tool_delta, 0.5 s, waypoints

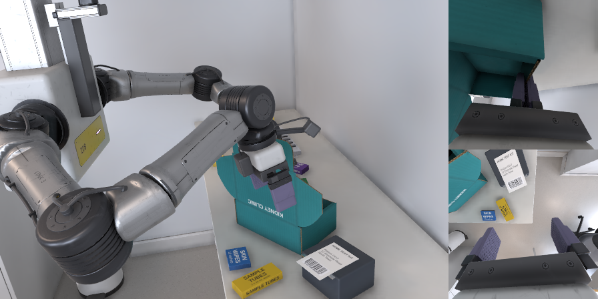R 56 363 662, 21 98 3, 31 -4 -95, 94. L 138 573 1059, 32 88 -34, 73 0 68, 3. Base. Camera 657, -4 38 92, 100 10 0

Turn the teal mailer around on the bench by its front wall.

R500500500 L526474485469500442501 B500500500
